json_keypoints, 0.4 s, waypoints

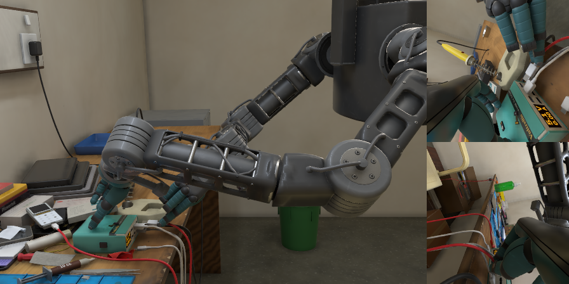R 566 173 792, 74 1 -67, 24 93 28, 0, tips 16 40 125, 17 51 125, 6 45 63, -10 43 56. L 687 173 818, 55 -18 -82, 24 97 -6, 55, tips 15 -12 124, 21 -82 126, 4 -82 125, -12 -82 122. Camera 599 1006 1133, -16 -96 -22, -98 17 -3
{"right": {"points": [476.4, 171.6, 872.8, 563.2, 163.4, 789.7, 567.9, 182.0, 795.2], "thumb": [15.7, 39.8, 124.8], "index": [16.8, 50.6, 125.4], "middle": [6.3, 45.3, 62.8], "ring": [-10.0, 42.8, 56.0]}, "left": {"points": [621.4, 194.5, 915.6, 696.2, 209.0, 815.5, 678.2, 136.1, 819.7], "thumb": [14.7, -11.6, 124.3], "index": [21.4, -81.6, 125.9], "middle": [4.0, -81.9, 125.5], "ring": [-12.4, -82.1, 121.6]}}

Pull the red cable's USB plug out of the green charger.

{"right": {"points": [475.6, 172.2, 870.0, 562.0, 163.9, 786.6, 566.8, 182.5, 792.1], "thumb": [16.6, 51.4, 120.7], "index": [18.8, 39.5, 121.3], "middle": [6.3, 45.0, 63.4], "ring": [-10.0, 42.7, 56.2]}, "left": {"points": [613.9, 189.7, 880.9, 685.7, 210.1, 779.7, 667.3, 136.9, 780.0], "thumb": [20.3, -10.6, 125.1], "index": [31.2, -81.8, 126.9], "middle": [4.1, -81.5, 125.4], "ring": [-12.5, -81.9, 121.6]}}
